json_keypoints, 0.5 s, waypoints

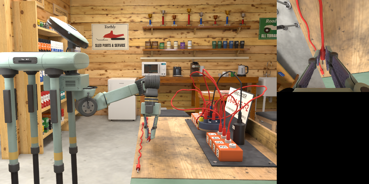R 582 -279 89, -4 -16 -99, 97 -24 0, 15. Base. Camera 563 -1467 432, -3 99 -12, 100 3 0
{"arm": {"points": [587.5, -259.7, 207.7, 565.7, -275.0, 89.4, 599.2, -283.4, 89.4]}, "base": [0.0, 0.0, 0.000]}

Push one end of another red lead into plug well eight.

{"arm": {"points": [631.3, -303.3, 254.4, 628.5, -292.9, 134.5, 641.3, -308.2, 134.5]}, "base": [0.0, 0.3, 0.000]}
